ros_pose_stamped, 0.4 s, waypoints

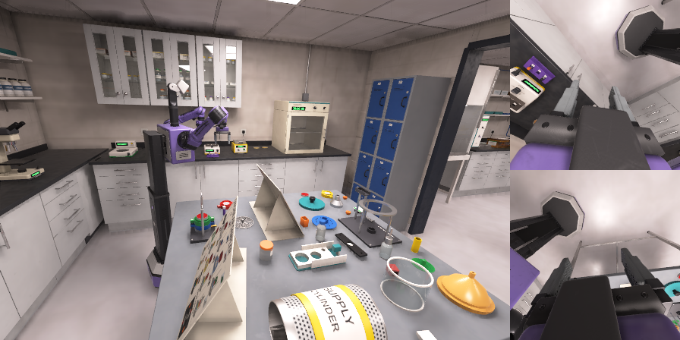R 360 -161 312, 0 0 -100, 94 -35 0, 94. L 403 330 312, 0 0 -100, -94 -34 0, 58. Base. Camera -442 -1633 646, 58 75 -32, 80 -60 4
right_pose: {position: {x: 0.3600, y: -0.1608, z: 0.3117}, orientation: {x: -0.822, y: -0.569, z: 0.001, w: 0.000}}
right_gripper: {position: 0.0938}
left_pose: {position: {x: 0.4028, y: 0.3299, z: 0.3115}, orientation: {x: 0.817, y: -0.576, z: 0.001, w: 0.001}}
left_gripper: {position: 0.0579}
base: {forward: 0.0000, left: 0.0000, turn_left: 0.000}

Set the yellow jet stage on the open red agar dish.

right_pose: {position: {x: 0.3589, y: -0.1614, z: 0.3117}, orientation: {x: -0.822, y: -0.569, z: 0.000, w: 0.000}}
right_gripper: {position: 0.0940}
left_pose: {position: {x: 0.4013, y: 0.3293, z: 0.3123}, orientation: {x: 0.818, y: -0.576, z: 0.001, w: 0.000}}
base: {forward: 0.0868, left: -0.0079, turn_left: -0.186}
